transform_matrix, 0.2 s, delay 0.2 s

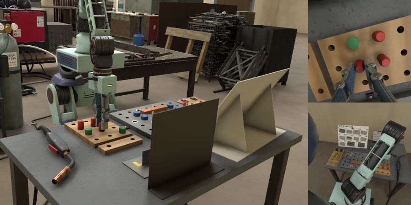R 480 -222 52, 0 0 -100, -100 0 0, 22. Base. Camera 1393 -827 488, -69 65 -31, 67 74 7
matrix: 0.001 -1.000 0.004 0.480 -1.000 -0.001 0.001 -0.222 -0.001 -0.004 -1.000 0.052; gripper: 0.022
base: 0.000 0.000 0.000

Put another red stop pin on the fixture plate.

matrix: 0.001 -1.000 0.005 0.480 -1.000 -0.001 0.001 -0.222 -0.001 -0.005 -1.000 0.061; gripper: 0.000
